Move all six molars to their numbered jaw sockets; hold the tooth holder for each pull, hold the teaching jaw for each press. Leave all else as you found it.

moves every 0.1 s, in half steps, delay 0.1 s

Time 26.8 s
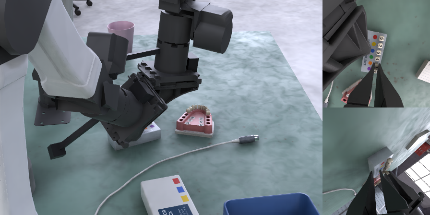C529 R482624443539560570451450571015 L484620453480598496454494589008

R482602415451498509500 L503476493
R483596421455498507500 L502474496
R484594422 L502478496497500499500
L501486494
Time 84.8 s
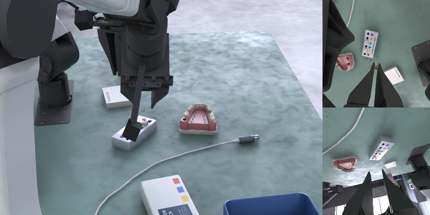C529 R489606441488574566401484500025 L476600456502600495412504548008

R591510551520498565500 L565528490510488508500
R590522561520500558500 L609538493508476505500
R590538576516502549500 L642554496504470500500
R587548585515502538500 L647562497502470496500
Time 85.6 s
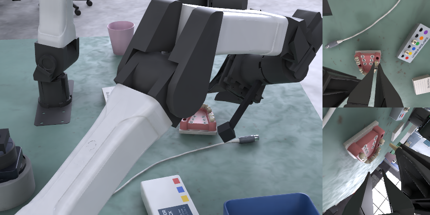C529 R517614463450541576427433489025 L505614455496600501404496528008

R501502502
R500518500500500504500 L501502502498500501500
R503536498 L498504501
R501548497 L496508500498500504500
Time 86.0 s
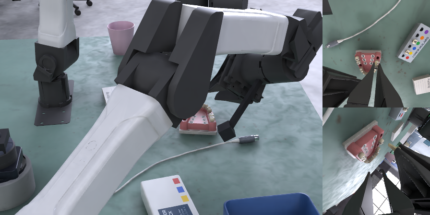C529 R517613463451541577427433488025 L506614455497600501404497528008

R501550494500500504500 L494514502
R501542494 L494516502
R499542491497500507497 L494516502
R495562484487502506496 L494516502498500504500
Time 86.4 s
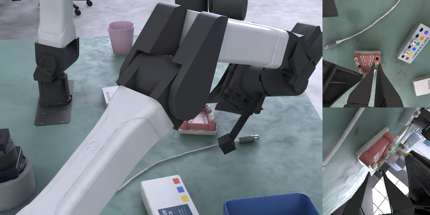C529 R517620463450540577427433488025 L505615454496600500404496528008

R492584476478502507500 L494516502
R494582475476504503497 L496514500
L498512501
R495576473 L498510501
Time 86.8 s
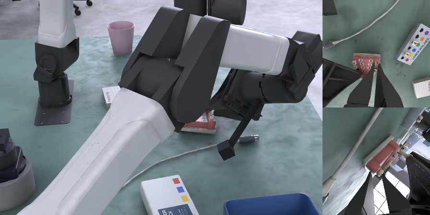C529 R516622463449541576428432488019 L504617454495600499404496528008

L497510502
hold
hold
R493576474
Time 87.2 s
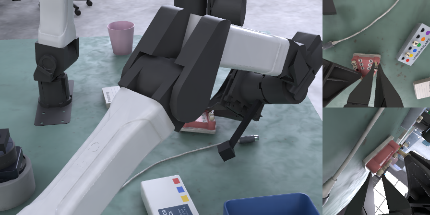C529 R516622463449540576428432487019 L504618455495600499404496528008

hold
R493574474
R493564474479506504500 L498502501499502503500
R495556473482506505500 L498500504499502506500
R490566473477504505500 L499498503
R489576471473506505500
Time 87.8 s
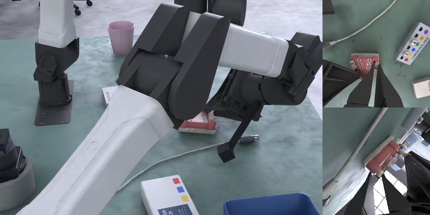C529 R516622463449539577427433486019 L504618455493600499405493529008

R491576470471506506500
hold
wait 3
L505500497497500499500
hold
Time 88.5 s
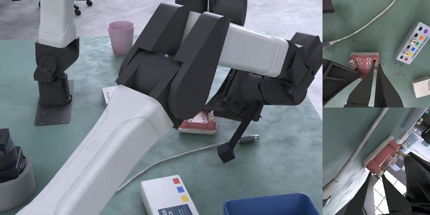C529 R516622462449539577427433486019 L504618455493600499405493529008

L505502497497500499500
hold
L504502500
hold
hold
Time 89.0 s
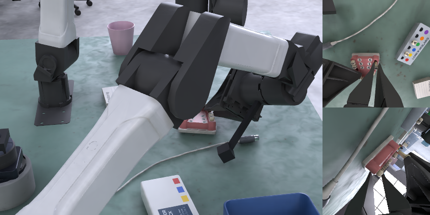C529 R516622462449539577427433486019 L504618455493600499404494529008

L502506499
L500508500
L498512501499500503500
L494516502
L496518500
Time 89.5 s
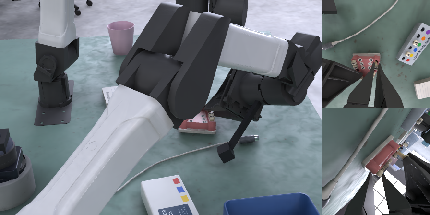C529 R516622462449539577427433486019 L505618455494600498404495529008

L496518500
hold
hold
hold
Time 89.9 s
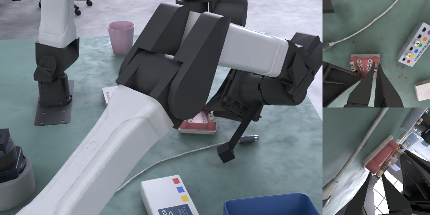C529 R516622462449539577427433486019 L504620455494600498404494529008

L497514499
L496518500501500502500
L495526503504498502500
L494534509507498503500
L489542516510500505500
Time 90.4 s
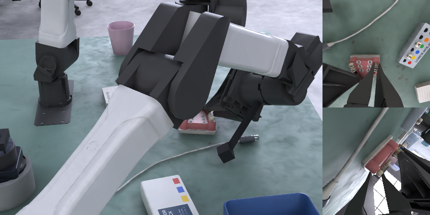C529 R516622462449539577427433486019 L504621455494600499404495529008

L484550524515500509500
L483550525
L483542522
L487526513509502506500
L493506504502500503500
L496498500500500500500
L498494497497500499500
L499492498
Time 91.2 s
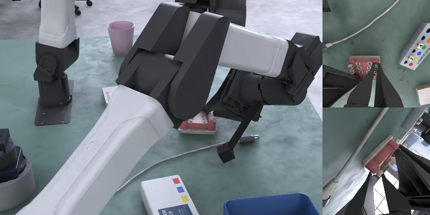C529 R516622462449539577427433486019 L504622455494600498404495529008

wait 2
R495552482482504505506 L500496500500500500510
R496528490488502503500 L500496500500500500507
R496506498494500502500 L500492500
R504484502500502500500 L499484498
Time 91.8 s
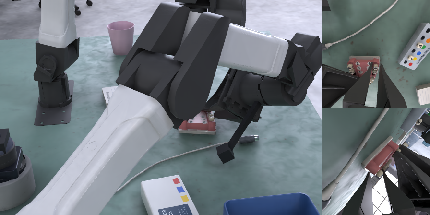C529 R515622462449539576428432486025 L504622455494600498404495528015

R516464507 L499472498499500498500
R516444499499504498500 L498458501498500497503
R489436457502502496500 L474432507498502497500
R452448405501502494500 L445410514499506498500
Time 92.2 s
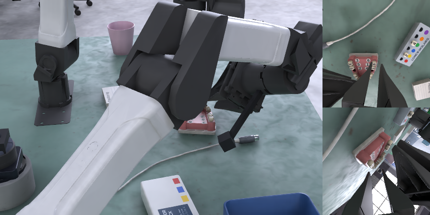C529 R517616462449539577428432487025 L503618455493600498404494529018

R422464379493502485500 L435410517499506498500
R415480395485500469500 L441430511501508497500
R417496413478502450500 L447456505499510498500
R412506428473502439500 L453472501498512497500
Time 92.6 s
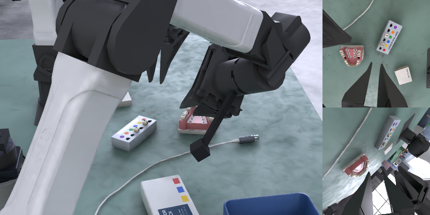C529 R503610442456550574419442492025 L491604458494600499406494532018

R404510433474506429500 L456484497498512497500
R404510438480510423500 L456494494500512496500
R408512440487514419500 L461502494501512497500
R416510449495518421500 L466506495502512499500
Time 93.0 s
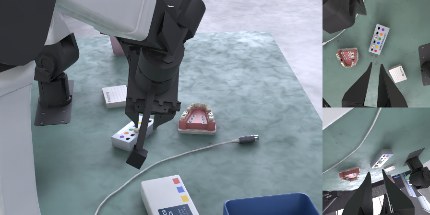C529 R484612430490574567401486501025 L484601457497600498408498540018

R428510460502520428500 L472512494505510504500
R441508478508520438500 L478520491507508507500
R455506514512518452500 L488534484506508506500
R470504554513514464500 L500552477504508502500
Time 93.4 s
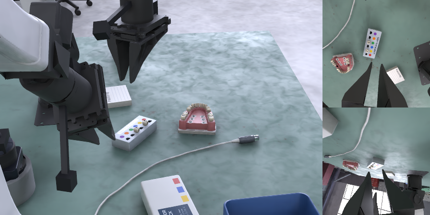C529 R470613425533567567406532513025 L479603455495600501411495545018

R495510600509506480500 L518576468502506499500
R512512627 L529590463502504499500
R513506600 L522578474503502501500
R508502547 L508550490
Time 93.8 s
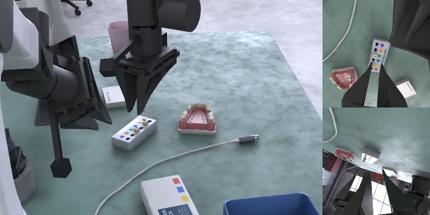C529 R470615443543559568411542519025 L483617449495600501413495549018

L499526498
hold
R502502506
hold
L497508502
L494512502501500502500
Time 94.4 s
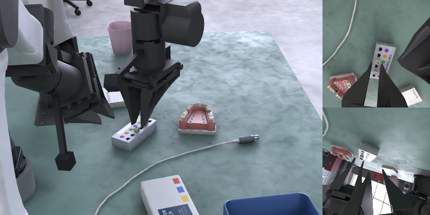C529 R470615445543559568411542519025 L484621448495600501413495549018

R503504505 L493516500
R507518503497498499500 L493518500
R512534500496498500500 L494516499501500502482
R515546498 L496512500
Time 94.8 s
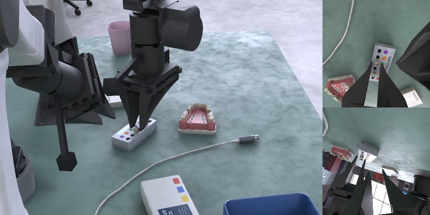C529 R470616446543559568411542519025 L483623448495600501413495549014

R517546497
R514540500498498501500
R511534498497498502497
R503544482488498503500
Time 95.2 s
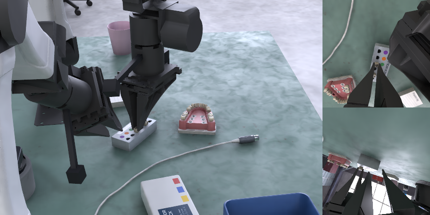C529 R473623446542560568411542518025 L483623448495600501413495549008

R497560462477498505497
R494584438465496508500
R490606416455496512497
R491608411453496511500
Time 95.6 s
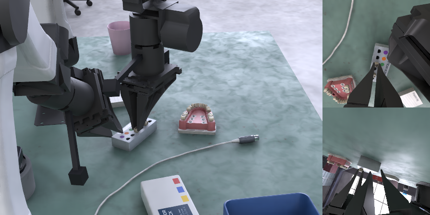C529 R474624446542560568411542518017 L483623448495600501413495549008

R490610412454496513497
hold
R486610410452496514497
R486610410
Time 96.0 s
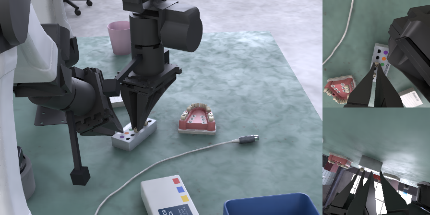C529 R474623447542559569411542518012 L483623448495600501413495549008

hold
R486614407449496513500 L497508499
R483624395443496515500 L498500497498500501500
R481638380437496516500 L501490494497498499500
R480650364430496520500 L500486493
R478660353424496522500 L502482492496500498500
R478662348422496523500 L504480491
